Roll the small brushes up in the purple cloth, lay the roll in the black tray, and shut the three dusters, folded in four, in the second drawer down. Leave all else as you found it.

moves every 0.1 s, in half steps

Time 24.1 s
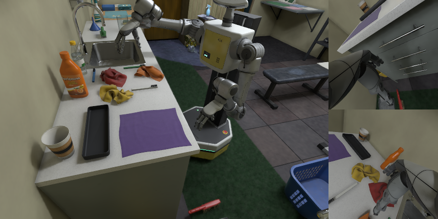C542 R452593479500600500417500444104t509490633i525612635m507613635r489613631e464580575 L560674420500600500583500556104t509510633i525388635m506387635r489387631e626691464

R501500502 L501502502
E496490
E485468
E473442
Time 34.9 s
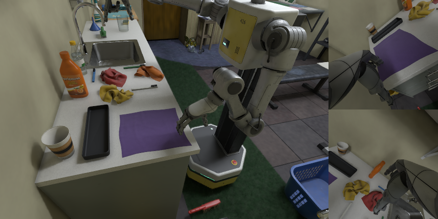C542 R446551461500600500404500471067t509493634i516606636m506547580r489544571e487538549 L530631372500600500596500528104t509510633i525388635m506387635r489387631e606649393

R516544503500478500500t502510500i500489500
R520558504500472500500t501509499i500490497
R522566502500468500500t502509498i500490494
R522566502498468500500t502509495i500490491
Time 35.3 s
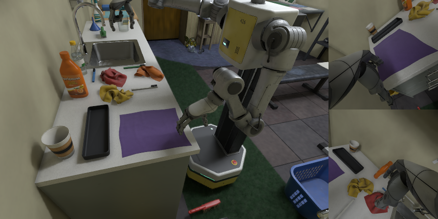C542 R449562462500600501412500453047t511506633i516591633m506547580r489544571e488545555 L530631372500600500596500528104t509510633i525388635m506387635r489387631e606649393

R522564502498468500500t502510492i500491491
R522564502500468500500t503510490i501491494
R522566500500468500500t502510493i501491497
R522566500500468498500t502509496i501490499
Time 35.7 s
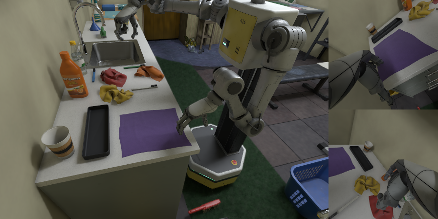C542 R453575462499600500425500434027t514519623i517579624m506547580r489544571e490555561 L530631372500600500596500528104t509510633i525388635m506387635r489387631e606649393

R522566502500466498500t501507499i500495500
R522564502498466500500i501495500
R522564502498468500500t500504500
R522564502500468500500t501505500i500498500
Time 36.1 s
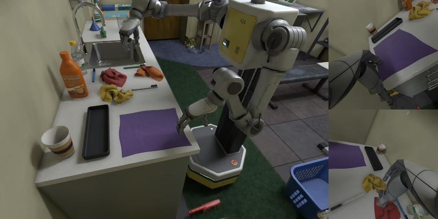C542 R458589462500600500443500418017t516526622i518572623m507547580r489544571e492563566 L530631372500600500596500528104t509510633i525388635m506387635r489387631e606649393

R522566502500468500500e510524514
R520566500500468500500t500503499i500496499m500500499
R520564500498468500500t500501500i500499500m500501500
R522566500498468498500
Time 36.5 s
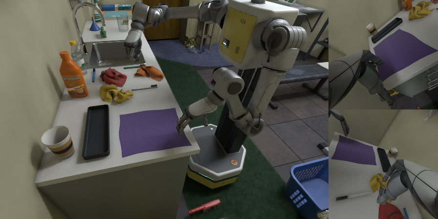C542 R461602462500600500464500407012t516530622i518569623m507547579r489544571e494569569 L530631372500600500596500528104t509510633i525388635m506387635r489387631e606649393

R522564502500468498500m500500501
R522564502500468500500i500501500
R522564500500468500500
R522566500500468500500
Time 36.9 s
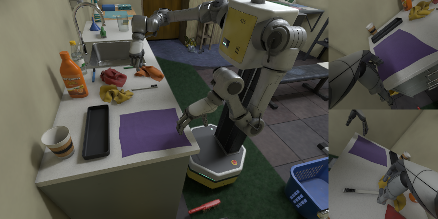C542 R466615462500600500487500401012t516530622i518571624m507547580r489544571e496575570 L530631372500600500596500528104t509510633i525388635m506387635r489387631e606649393

R522564502500468500500
R520564502500468500500
R522564500500468500500
R522564500500468500500
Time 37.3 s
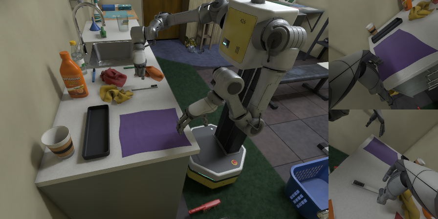C542 R470629462500600500510500401012t516530622i518571624m507547580r489544571e497581568 L530631372500600500596500528104t509510633i525388635m506387635r489387631e606649393

R518552499500472500500
R512538500500480500500
R508522502500490500500
hold
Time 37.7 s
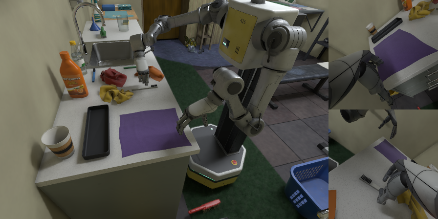C542 R472637462500600500525500403012t516530622i518571624m507547580r489544571e497584566 L530631372500600500596500528104t509510633i525388635m506387635r489387631e606649393

hold
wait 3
R504502501
hold
hold
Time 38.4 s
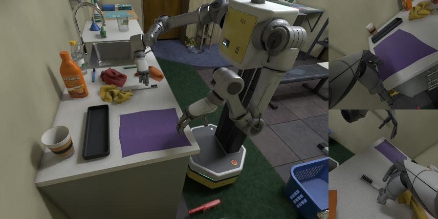C542 R473638462500600500525500403012t516530622i518571624m507547580r489544571e497584567 L530631372500600500596500528104t509510633i525388635m506387635r489387631e606649393

hold
R502506498
R502512498
R502518500
R502522500
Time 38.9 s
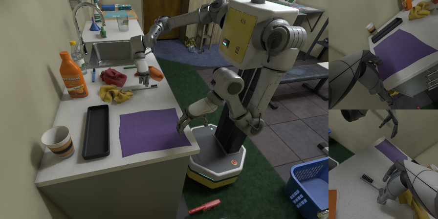C542 R473640462500600500525500403012t516530622i518571624m507547580r489544571e498586566 L530631372500600500596500528104t509510633i525388635m506387635r489387631e606649393

R502524500
R502524500
R500520500
R500516500
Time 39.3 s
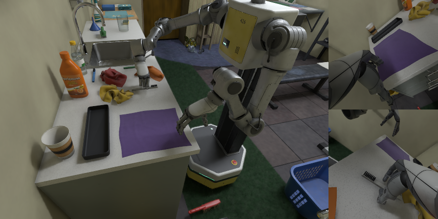C542 R473644462500600500525500403012t516530622i518571624m507547580r489544571e498588566 L530631372500600500596500528104t509510633i525388635m506387635r489387631e606649393

hold
hold
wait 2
R502502500
R502504500
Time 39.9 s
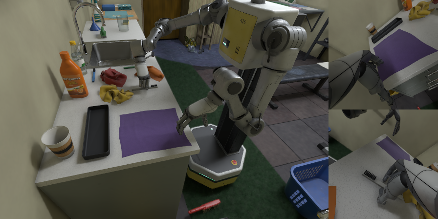C542 R472645462500600500525500403012t516530622i518571624m507547580r489544571e499588565 L530631372500600500596500528104t509510633i525388635m506387635r489387631e606649393

hold
R502504498
R502504498
hold
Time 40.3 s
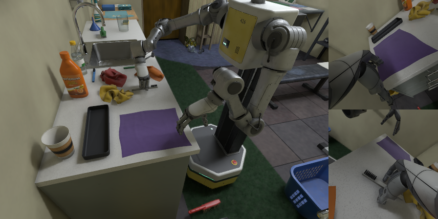C542 R472646462500600500525500403012t516530622i518571624m507547580r489544571e499589565 L530631372500600500596500528104t509510633i525388635m506387635r489387631e606649393

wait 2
Rt500503500i500497500
Rt501504500i501495500
Rt501505500
Rt501505500i501495500
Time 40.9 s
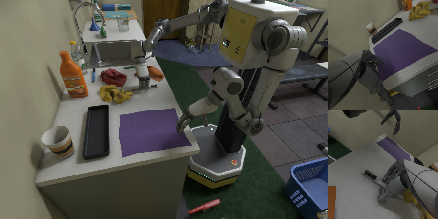C542 R472646462500600500525500403007t517534622i519567624m507547580r489544571e499589565 L530631372500600500596500528104t509510633i525388635m506387635r489387631e606649393

Rt501504500i500495500
Rt501504500i500495500
R502502500t500501500i500499499
Rt500504499i500497498m500500498r500500498
R502504500t500505498i500495497m500500496r500500497
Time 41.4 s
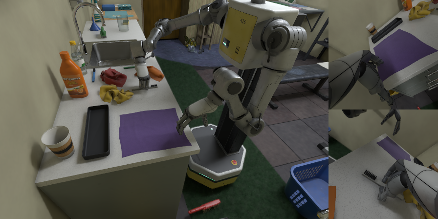C542 R472646462500600500525500403003t517537622i519565624m507547580r489544571e499589565 L530631372500600500596500528104t509510633i525388635m506387635r489387631e606649393

R502504500t500505498r500500497
R502504500i501495498m500500497r500500497
R502504500t500504499m500500497r500500497
R502506500t500504499m500500497r500500497
Rt500504499m500500497r500500497
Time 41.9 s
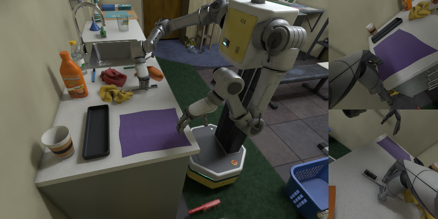C542 R472646462500600500525500403002t518537622i519564623m507547574r489544565e499589565 L530631372500600500596500528104t509510633i525388635m506387635r489387631e606649393

R504504503t500504499m500500497r500501497
hold
R502504500t500504499m500501498r500501498
hold
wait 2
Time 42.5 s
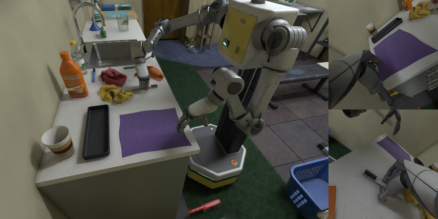C542 R472646462500600500525500403002t518537622i519564623m507548570r489545562e499589565 L530631372500600500596500528104t509510633i525388635m506387635r489387631e606649393

R502494500
R502488500
R502482500
R502482500
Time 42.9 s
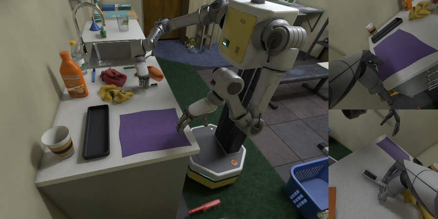C542 R472644462500600500525500403002t518537622i519564623m507548570r489545562e498588565 L530631372500600500596500528104t509510633i525388635m506387635r489387631e606649393

R502480500
R502482500
R502482500
R502484500t500505499m500500499r500501500
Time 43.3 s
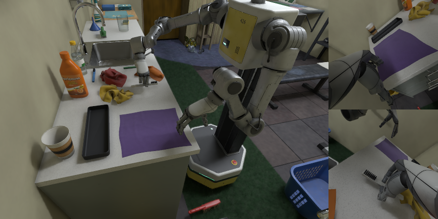C542 R472640462500600500525500403002t518537622i519564623m507548570r489545562e498586566 L530631372500600500596500528104t509510633i525388635m506387635r489387631e606649393

R502490500t500505499
R502496500t500505499
Rt500505499
Rt500505498
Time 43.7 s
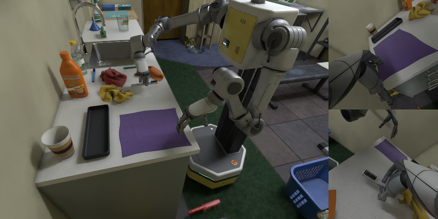C542 R472639462500600500525500403002t518538622i519564623m507548570r489546562e498585566 L530631372500600500596500528104t509510633i525388635m506387635r489387631e606649393

Rt500505498 L502502498
R506500491500506500500t500504498 L504498491
R512496480500512500500t500504499 L504494480
R519494465500522500500t499504499 L504488468
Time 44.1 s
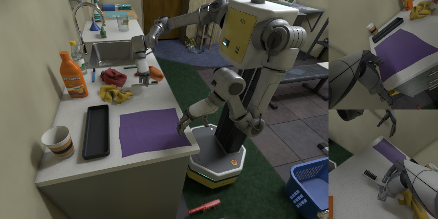C542 R474638459500600500520500402002t518537622i519564623m507548570r489546562e497586565 L530630369500600500596500528104t509510633i525388635m506387635r489387631e606648391

R523490456500528500500t499505499 L506486458
R526490450500530500500t499505499 L507484454500502500500
R524490452500532500500t499505499 L507484452e498482449
R524490452500532502500t499505498 L507484452e512476435
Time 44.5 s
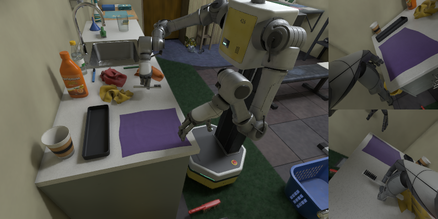C542 R478636449501600501497501400002t518538622i519564623m507548570r489546562e497590560 L531627360500600500596500527104t509510633i525388635m506387635r489387631e605646384

R526490452500530502500t499505498 L507484454e520472428
R526490452500530502500t499505498 L507484454e522470429
R526490452500532500500t499504499 L507484454500502502500e525468432
R524490452498532500500t499504499 L506484456e527466434
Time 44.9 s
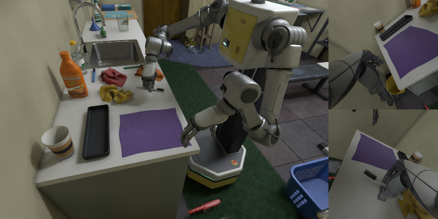C542 R483633439501600501474501403002t518538622i519564623m507548570r489546562e497596551 L532623350500600500597500526104t509510633i525388635m506387635r489387631e611640370

R524492452498532502500t499504499 L506484458e528464438
R524494452500532502500t499505498 L505486462e527462442
R524496452500530502500t499505498 L504490466e528462448
R524500450500530502500t499505498 L503494474e522468459
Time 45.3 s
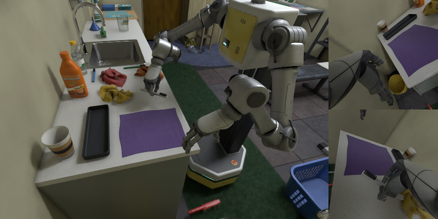C542 R487632428500600500453500412002t518538622i519564623m507548570r489546562e498602539 L533621342500600500597500526104t509510633i525388635m506387635r489387631e618633358

R522504449500532500500t499504499 L501494482e514474468
R522508447500532500500t499504499 L499496485e509478473
R522508447502530502500t499504499 L499496485e509478475
R522508447502530502500t499505499 L501498486e511476476
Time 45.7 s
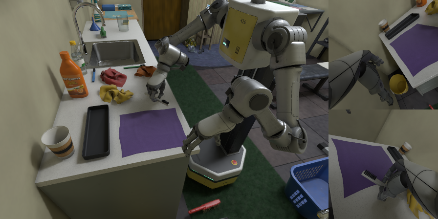C542 R492633417501600500434501425002t518538622i519564623m507548570r489546562e501607524 L532620338500600500597500526104t509510633i525388635m506387635r489387631e622628353

R520508447500532502500t499505498 L501498486e510478478
R522508447500532500500t499505498i501496499 L501498486e503482482
R522508447500530500500t499505498 L498496487
R520508447500530502500t499504498 L498496487
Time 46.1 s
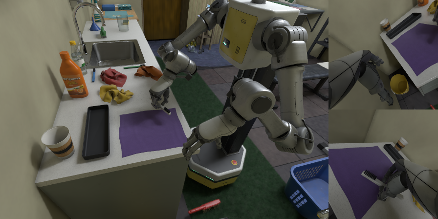C542 R496635405501600500419501441002t518538622i519564624m507548569r489546562e506609508 L532619335500600500597500526104t509510633i525388635m506387635r489387631e624625350

R520508447500532502500t499504499 L498496487
R522506447500532502500t498504499i500495498e528492418 L501498486
R522508447500530502500t498504499e530488420 L501498486
R522510449500530502500t499504499e525476425 L500498488
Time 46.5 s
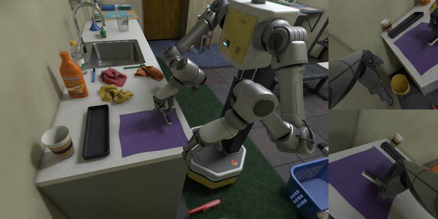C542 R500636393501600500408501461002t518538622i519564624m507548569r489546562e512609491 L532618331500600500597500526104t509510633i525388635m506387635r489387631e623624348

R519512453500530500500t499504499e520468428 L498496489
R518520459500524500500t499504499e511464441 L500498492
R515532466500516502500t499505498e507468454 L499498494
R511534476500508502500t499505498e499470471 L500498498
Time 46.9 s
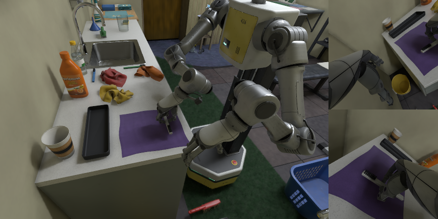C542 R503641385500600501403500476002t518538622i519564624m507548569r489546562e515603480 L531618329500600500597500526104t509510633i525388635m506387635r489387631e623623348

R507528487t499505498e495474483
R503514494t498504499e493482493
R502506500t498504499
Rt498504499i501495498
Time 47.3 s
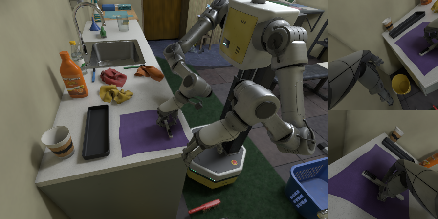C542 R504644383500600500403500477002t518538622i519564624m507548569r489546562e514600478 L531618329500600500597500526104t509510633i525388635m506387635r489387631e623623348

Rt498504499
Rt498505498
Rt498505498
R501500504t498505498
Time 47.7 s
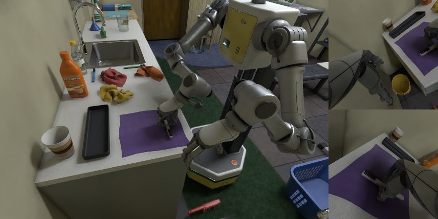C542 R504644383500600500403500477002t518538622i519564624m507548569r489546562e514600478 L531618329500600500597500526104t509510633i525388635m506387635r489387631e623623348

Rt498504499 L503500505
R501500504t498504499
Rt498504499
Rt498505499
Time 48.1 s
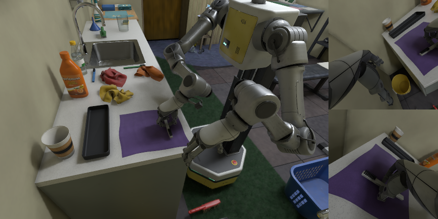C542 R504644383500600500403500477002t518537622i519564624m507548569r489546562e514600478 L532618329500600500597500526104t509510633i525388635m506387635r489387631e623623348

Rt498505498 L502502502
Rt498505498
R500504502t498505498e494486497
R500506502t498504499e491482496
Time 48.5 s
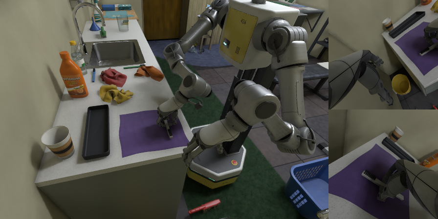C542 R503645383500600500403500477002t518538622i519564624m507548569r489546562e514600478 L532618329500600500597500526104t509510633i525388635m506387635r489387631e623623348

R498506502t498504499e489478496
R498504502498500500500t498504499e493486497
R500502502t498504498e496490497
Rt498505498
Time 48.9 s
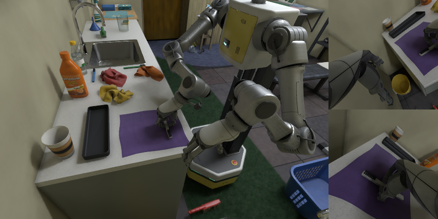C542 R503645383500600500403500477002t518537622i519564624m507548569r489546562e512597478 L532618329500600500597500526104t509510633i525388635m506387635r489387631e623623348

Rt498505499
Rt498505499
Rt499502499i501498499
Rt500500499i500499500
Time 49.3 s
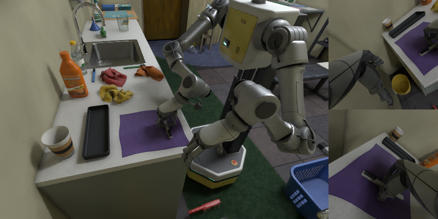C542 R503645383500600500403500477003t517537622i519564624m507548569r489546562e512597478 L532618329500600500597500526104t509510633i525388635m506387635r489387631e623623348

Rt500499500i500501500
hold
Rt500499500i500501500
Rt500499500i500501500
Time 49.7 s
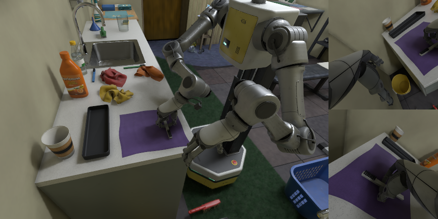C542 R503645383500600500403500477005t517536622i519566624m507548569r489546562e512597478 L532618329500600500597500526104t509510633i525388635m506387635r489387631e623623348

Rt499495500i499505500m500500501
Rt499495500m500499505r500498504
Rm500500507r500498507
Rm500500507r500498507
